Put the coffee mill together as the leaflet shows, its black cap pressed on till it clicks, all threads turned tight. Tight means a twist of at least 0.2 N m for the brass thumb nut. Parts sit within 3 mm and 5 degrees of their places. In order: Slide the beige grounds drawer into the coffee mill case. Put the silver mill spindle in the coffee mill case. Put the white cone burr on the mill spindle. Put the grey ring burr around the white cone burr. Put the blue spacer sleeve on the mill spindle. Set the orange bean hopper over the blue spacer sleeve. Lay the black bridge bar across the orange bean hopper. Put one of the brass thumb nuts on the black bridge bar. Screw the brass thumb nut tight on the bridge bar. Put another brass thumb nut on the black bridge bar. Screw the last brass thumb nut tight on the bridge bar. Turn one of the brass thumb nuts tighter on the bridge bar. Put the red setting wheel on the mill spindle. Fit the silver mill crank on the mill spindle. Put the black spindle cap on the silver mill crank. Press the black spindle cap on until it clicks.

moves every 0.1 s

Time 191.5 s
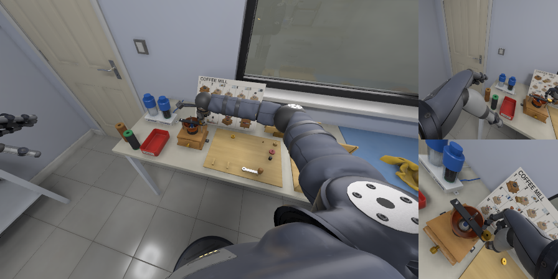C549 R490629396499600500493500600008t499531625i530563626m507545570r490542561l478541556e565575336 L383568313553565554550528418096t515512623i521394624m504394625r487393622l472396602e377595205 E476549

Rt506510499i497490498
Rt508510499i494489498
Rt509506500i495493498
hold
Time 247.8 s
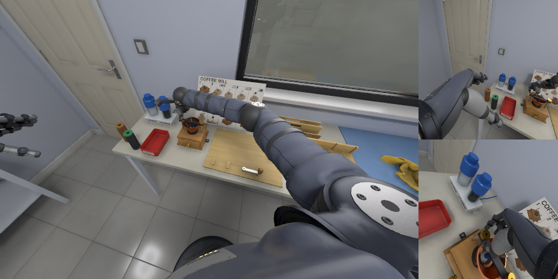C549 R462629404500600500474500596015t508526624i523568626m507545570r490542561l479541556e537573337 L383568313553565554550528418096t515512623i521394624m504394625r487393622l472396602e377595205 E476549

Rt488508500i512492500
Rt496509499i504492499
Rt504510499i497490498
Rt508511498i494489497
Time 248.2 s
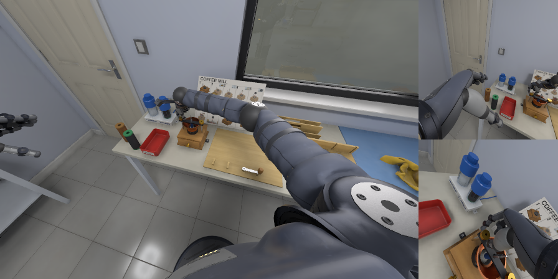C549 R462629404500600500474500596001t502536624i530560625m507545570r490542561l479541556e537573337 L383568313553565554550528418096t515512623i521394624m504394625r487393622l472396602e377595205 E476549

Rt508506500i494491498
Rt508505500i495493498
Rt509504499i494493497
Rt510505499i494493497
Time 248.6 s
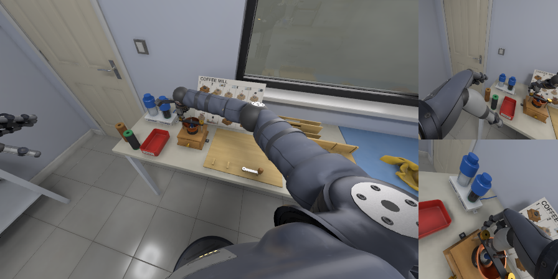C549 R461629404500600500474500596004t505534624i527562626m507545570r490542561l479541556e537573337 L383568313553565554550528418096t515512623i521394624m504394625r487393622l472396602e377595205 E476549

Rt510505498i493492497
Rt510506498i493492497
Rt510507497i493491497
Rt509509497i494490497
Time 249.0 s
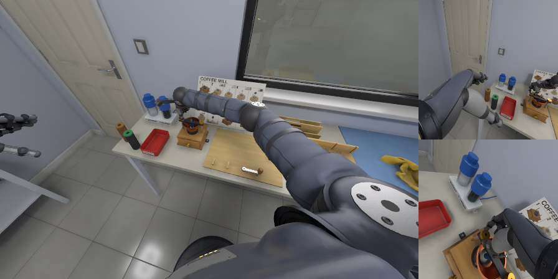C549 R462629404500600500474500596009t513530624i518564626m507545570r490542561l479541556e537573337 L383568313553565554550528418096t515512623i521394624m504394625r487393622l472396602e377595205 E476549

Rt508509497i497490497
Rt503499500i498501500
Rt501496500i499504500
Rt500495500i499505500
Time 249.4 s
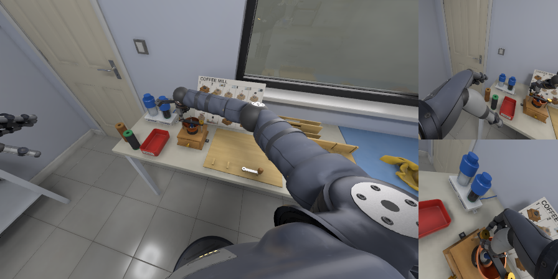C549 R462629404500600500474500596013t517528624i515567626m507545570r490542561l479541556e537573337 L383568313553565554550528418096t515512623i521394624m504394625r487393622l472396602e377595205 E476549

Rt496496499i503503499
Rt490500500i510500500
Rt485504500i515495500
Rt485507500i514493500
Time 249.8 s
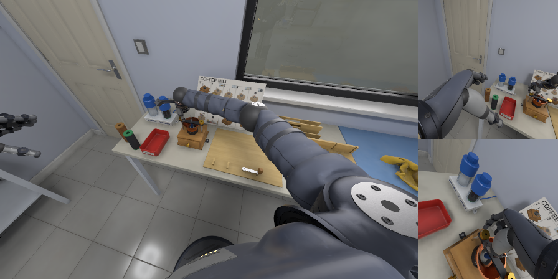C549 R462629404500600500474500596013t505527624i527566626m507545570r490542561l479541556e537573337 L383568313553565554550528418096t515512623i521394624m504394625r487393622l472396602e377595205 E476549

Rt493508499i507492499
Rt501510499i499491498
Rt507511499i494490498
Rt509507500
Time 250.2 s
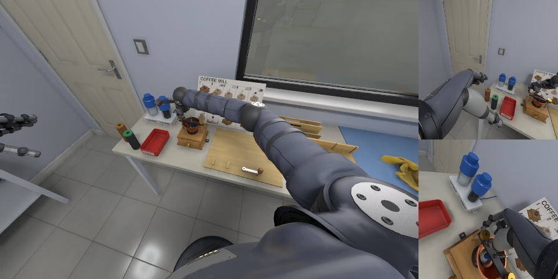C549 R462629404500600500474500596001t503536624i529559625m507545570r490542561l479541556e537573337 L383568313553565554550528418096t515512623i521394624m504394625r487393622l472396602e377595205 E476549

Ri495493498
Rt508505499i495493497
Rt508504499i494493497
Rt510505498i494493497
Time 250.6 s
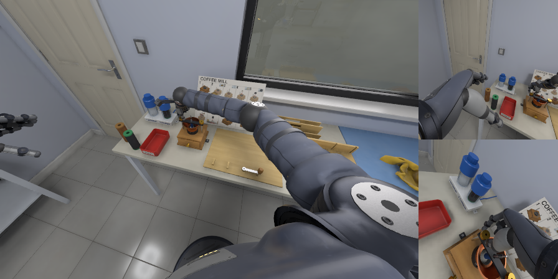C549 R461629404500600500474500596004t505534624i526561626m507545570r490542561l479541556e537573337 L383568313553565554550528418096t515512623i521394624m504394625r487393622l472396602e377595205 E476549

Rt511505498i493493497
Rt511507497i493492497
Rt511508497i494491497
Ri496490497
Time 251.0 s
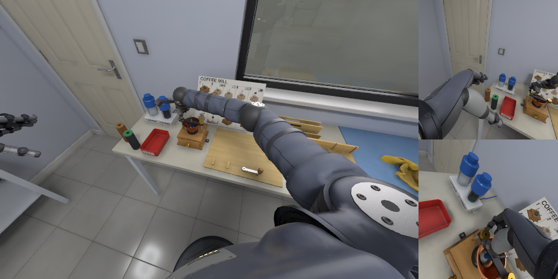C549 R462629404500600500474500596010t514529624i517564626m507545570r490542561l479541556e537573337 L383568313553565554550528418096t515512623i521394624m504394625r487393622l472396602e377595205 E476549

Rt505500500i497500500
Rt503498500i498503500
Rt502496500i499505500
Rt499497500i501504500
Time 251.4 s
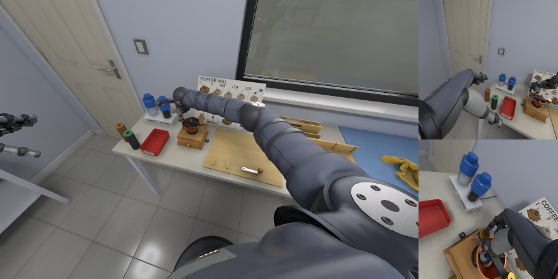C549 R462629404500600500474500596015t517527624i515568626m507545570r490542561l479541556e537573337 L383568313553565554550528418096t515512623i521394624m504394625r487393622l472396602e377595205 E476549

Rt493498500i507502500
R500500500t486503500i513497500
Rt484506500i515493500
Rt489508500i510492500
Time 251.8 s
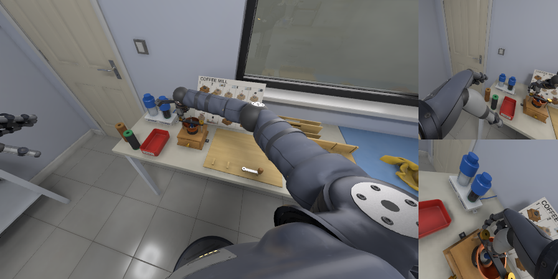C549 R462629404500600500474500596011t502529624i529565626m507545570r490542561l479541556e537573337 L383568313553565554550528418096t515512623i521394624m504394625r487393622l472396602e377595205 E476549

Rt498509499i502491499
Rt505511499i495490498
Rt508511499i494489497
Rt508506500i495492498
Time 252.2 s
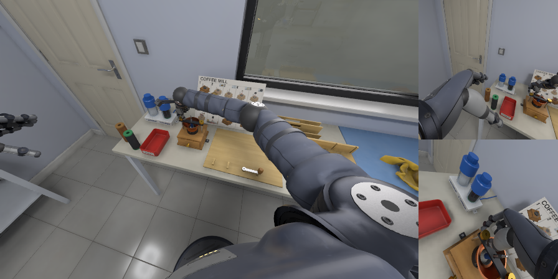C549 R462629404500600500474500596001t503536624i529560626m507545570r490542561l479541556e537573337 L383568313553565554550528418096t515512623i521394624m504394625r487393622l472396602e377595205 E476549

hold
Rt508505499i495492497
Rt508505499i495492497
Ri494492497
Rt509505499i495492497
